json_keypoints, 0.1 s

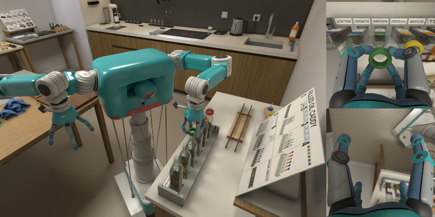R 332 -392 1140, 0 0 -100, 0 100 0, 126, tips 0 -73 123, 72 0 123, 0 72 123, -72 0 123. L 485 63 1074, 0 0 -100, -97 25 0, 37, tips 0 24 123, 25 0 123, 0 -26 123, -25 0 123. Base. Camera 974 -358 1627, -72 40 -57, 50 87 -2
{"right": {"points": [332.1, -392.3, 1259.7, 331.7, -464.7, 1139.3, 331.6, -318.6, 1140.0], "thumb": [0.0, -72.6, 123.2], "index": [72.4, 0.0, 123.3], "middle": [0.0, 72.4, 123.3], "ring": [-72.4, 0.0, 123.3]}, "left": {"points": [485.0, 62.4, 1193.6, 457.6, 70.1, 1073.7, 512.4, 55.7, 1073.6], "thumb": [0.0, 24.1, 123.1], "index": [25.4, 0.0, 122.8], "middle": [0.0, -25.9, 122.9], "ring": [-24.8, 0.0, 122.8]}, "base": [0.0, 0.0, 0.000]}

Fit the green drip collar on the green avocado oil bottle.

{"right": {"points": [332.2, -392.3, 1259.6, 331.9, -464.8, 1139.3, 331.8, -318.7, 1140.0], "index": [72.3, 0.0, 123.3], "ring": [-72.3, 0.0, 123.3]}, "left": {"points": [485.0, 62.0, 1185.2, 464.7, 67.8, 1065.3, 505.2, 57.2, 1065.2], "thumb": [0.0, 13.3, 118.8], "index": [10.6, 0.0, 116.8], "middle": [2.0, -10.9, 116.9], "ring": [-11.1, 0.0, 116.9]}}
